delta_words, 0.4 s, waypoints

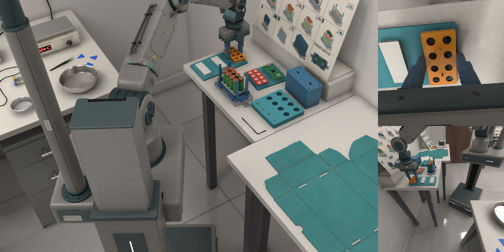R 110 1071 1478, 1 100 0, 87 -1 48, 46. Base. Camera 1899, -4 70 71, 100 6 0

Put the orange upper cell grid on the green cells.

R up 40 near 3 close 10 B500500500
